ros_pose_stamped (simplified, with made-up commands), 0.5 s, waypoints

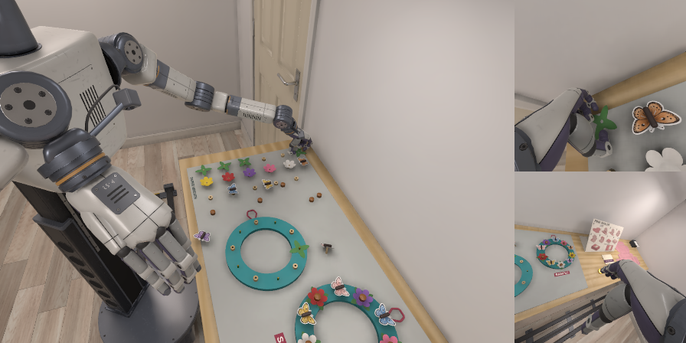R 450 -221 446, 0 0 -100, 98 -21 0, 96, tips 15 -12 123, 21 106 124, 4 106 125, -13 107 122, -28 104 102. L 526 601 3, -5 -5 -100, -67 -74 7, 25, tips 16 -19 106, 17 -75 107, 6 -43 75, -10 -40 66, -21 -39 60. Base. Camera 649 -390 800, -22 70 -68, 95 30 0
right_pose: {position: {x: 0.4503, y: -0.2206, z: 0.4458}, orientation: {x: -0.779, y: -0.627, z: 0.000, w: 0.000}}
right_gripper: {position: 0.0960}
right_thumb: {thumb_x: 0.0149, thumb_y: -0.0120, thumb_z: 0.1231}
right_index: {index_x: 0.0211, index_y: 0.1057, index_z: 0.1242}
right_middle: {middle_x: 0.0039, middle_y: 0.1063, middle_z: 0.1253}
right_ring: {ring_x: -0.0125, ring_y: 0.1067, ring_z: 0.1216}
right_little: {little_x: -0.0281, little_y: 0.1044, little_z: 0.1022}
left_pose: {position: {x: 0.5258, y: 0.6006, z: 0.0029}, orientation: {x: 0.933, y: -0.358, z: -0.014, w: 0.034}}
left_gripper: {position: 0.0253}
left_thumb: {thumb_x: 0.0164, thumb_y: -0.0187, thumb_z: 0.1064}
left_index: {index_x: 0.0167, index_y: -0.0747, index_z: 0.1071}
left_middle: {middle_x: 0.0061, middle_y: -0.0434, middle_z: 0.0746}
left_ring: {ring_x: -0.0097, ring_y: -0.0403, ring_z: 0.0660}
left_little: {little_x: -0.0213, little_y: -0.0393, little_z: 0.0597}
base: {forward: 0.0000, left: 0.0000, turn_left: 0.000}

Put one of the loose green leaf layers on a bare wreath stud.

right_pose: {position: {x: 0.4505, y: -0.2211, z: 0.4458}, orientation: {x: -0.776, y: -0.631, z: 0.000, w: -0.002}}
left_pose: {position: {x: 0.5310, y: 0.6054, z: 0.0028}, orientation: {x: 0.933, y: -0.358, z: -0.015, w: 0.034}}
left_gripper: {position: 0.0244}
left_thumb: {thumb_x: 0.0171, thumb_y: -0.0197, thumb_z: 0.1063}
left_index: {index_x: 0.0166, index_y: -0.0748, index_z: 0.1071}
left_middle: {middle_x: 0.0060, middle_y: -0.0435, middle_z: 0.0740}
left_ring: {ring_x: -0.0098, ring_y: -0.0403, ring_z: 0.0661}
left_little: {little_x: -0.0211, little_y: -0.0393, little_z: 0.0598}
base: {forward: 0.0001, left: -0.0001, turn_left: 0.000}
